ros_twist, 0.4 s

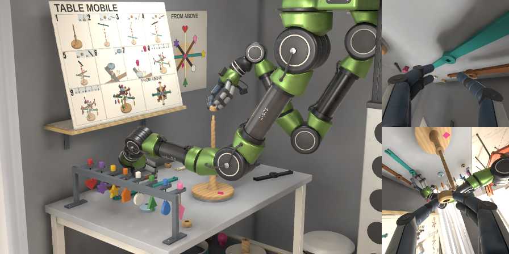R 507 21 1078, 9 70 -71, -93 32 20, 26, tips 0 -19 146, 12 21 146, -12 27 146. L 708 161 815, 16 -69 -71, 89 41 -19, 43, tips 0 30 146, 12 -29 146, -12 -29 146. Base. Camera -534 1478 1405, 60 -77 -22, -79 -62 0

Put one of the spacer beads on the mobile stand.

right_twist: {linear: {x: -0.023, y: 0.037, z: -0.017}, angular: {x: 0.00, y: 0.00, z: 0.18}}
right_gripper: {position: 0.011}
right_thumb: {thumb_x: 0.000, thumb_y: 0.000, thumb_z: 0.000}
right_index: {index_x: 0.000, index_y: 0.000, index_z: 0.000}
right_middle: {middle_x: 0.000, middle_y: 0.000, middle_z: 0.000}
left_twist: {linear: {x: 0.000, y: 0.001, z: 0.000}, angular: {x: 0.00, y: 0.00, z: 0.00}}
left_gripper: {position: 0.043}
left_thumb: {thumb_x: 0.000, thumb_y: 0.000, thumb_z: 0.000}
left_index: {index_x: 0.000, index_y: 0.000, index_z: 0.000}
left_middle: {middle_x: 0.000, middle_y: 0.000, middle_z: 0.000}
cmd_vel: {linear: {x: 0.000, y: 0.000}, angular: {z: 0.000}}
